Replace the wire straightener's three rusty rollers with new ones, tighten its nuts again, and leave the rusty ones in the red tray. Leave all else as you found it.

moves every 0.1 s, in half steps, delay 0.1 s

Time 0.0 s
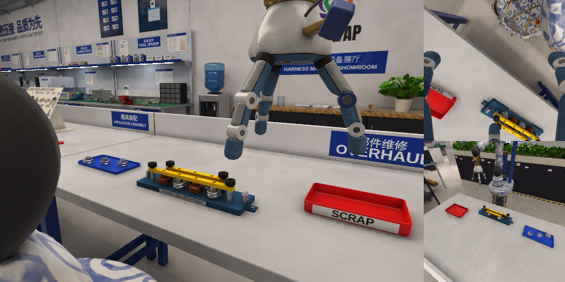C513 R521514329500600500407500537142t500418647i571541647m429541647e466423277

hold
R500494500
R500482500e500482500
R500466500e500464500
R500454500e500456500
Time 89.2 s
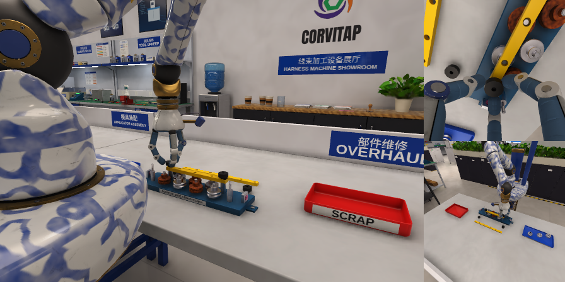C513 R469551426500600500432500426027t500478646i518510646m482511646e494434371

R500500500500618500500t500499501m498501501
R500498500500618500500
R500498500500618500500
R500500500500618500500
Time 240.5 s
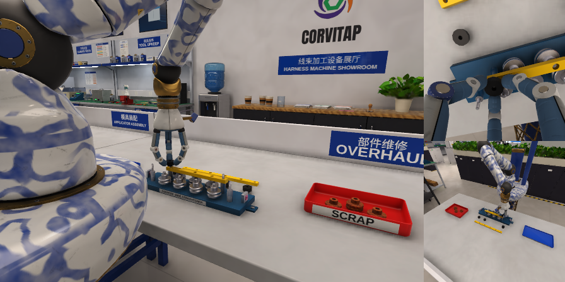C513 R469550426500600500522500402022t500481647i517510647m483510647e503441368

R500500500500554500500t500511495i486492492m516491492
R498500501500596500500t500509496i490494494m513492494
R500500500500614500500t500510496i488494493m512491494
R500498500500618500500t500511495i486492492m513490493e468472509
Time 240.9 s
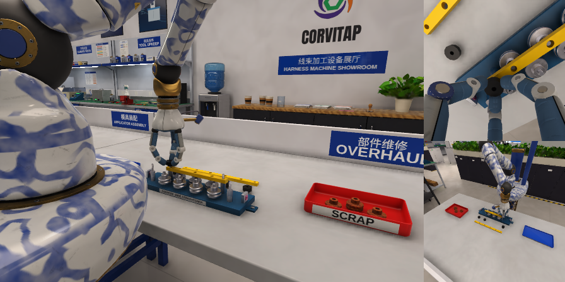C513 R469551426500600500473500404019t500482646i516508646m486510646e500438369

R500498500500620500500t500513494i484491491m515489491
R500500500500620500500t500514493i482490489m517488489
R500498500500620500500t500515493i481490489m518487489
R502498499500620500500
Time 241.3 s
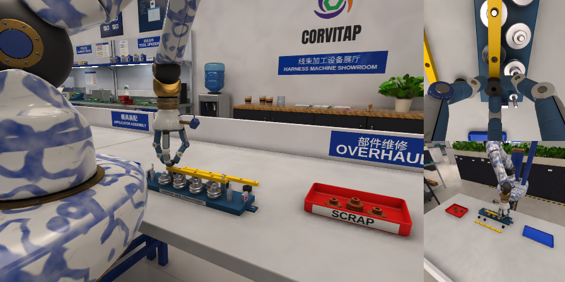C513 R469551426500600501408500461019t500482646i515508646m486509646e492432371

R502498499498620501500i482490489m517487489
R502498499498620501500e464484511
R502498499499618498500
R502498499499620498500
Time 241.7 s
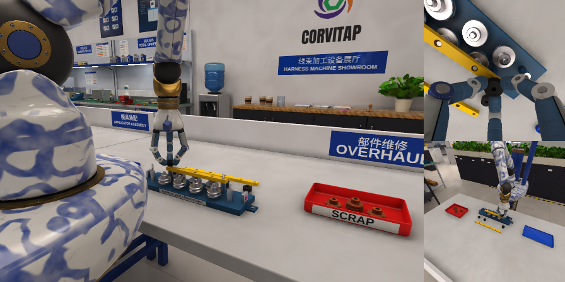C513 R469551426499600501412499548019t500482646i515509646m485509646e483427374

R500498500500618500500
R502498499500620500500
R501498497500618500500
R499498498500618500500i482489489m517486489
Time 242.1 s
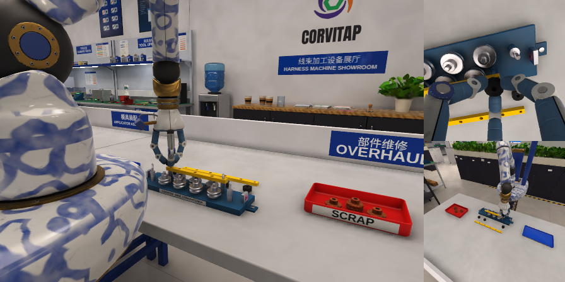C513 R469551426500600500483500599019t500482646i515509646m486509646e474424377

R501498497500618500500
R501498497500620500500e472496508
R499498498501620502500
R499498498501620502500
